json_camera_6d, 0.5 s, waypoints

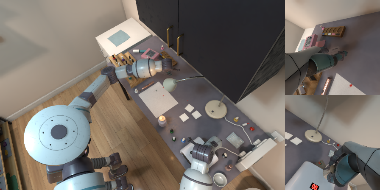R 410 321 1089, 14 51 85, 83 -53 18, 24, tips 22 36 153, 34 80 155, 8 79 154. L 164 -146 1540, -13 69 71, 5 72 -69, 63, tips 99 -86 118, 37 -169 128, 7 -171 143. Base. Camera 1339, -16 -50 -85
{"right": {"position": [0.410, 0.321, 1.089], "rotation": [-0.538, -0.682, 0.496, 0.831, -0.527, 0.177], "gripper": 0.024, "thumb": [0.022, 0.036, 0.153], "index": [0.034, 0.080, 0.155], "middle": [0.008, 0.079, 0.154]}, "left": {"position": [0.164, -0.146, 1.540], "rotation": [0.990, 0.057, 0.127, 0.047, 0.720, -0.693], "gripper": 0.063, "thumb": [0.099, -0.086, 0.118], "index": [0.037, -0.169, 0.128], "middle": [0.007, -0.171, 0.143]}, "base": [0.000, 0.000, 0.000]}

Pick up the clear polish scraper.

{"right": {"position": [0.409, 0.321, 1.089], "rotation": [-0.538, -0.681, 0.497, 0.831, -0.527, 0.176], "gripper": 0.009, "thumb": [0.022, 0.043, 0.152], "index": [0.033, 0.076, 0.153], "middle": [0.009, 0.074, 0.152]}, "left": {"position": [0.166, -0.144, 1.543], "rotation": [0.990, 0.058, 0.126, 0.046, 0.719, -0.693], "gripper": 0.035, "thumb": [0.072, -0.128, 0.092], "index": [0.038, -0.177, 0.120], "middle": [0.006, -0.190, 0.125]}, "base": [0.001, 0.000, 0.000]}
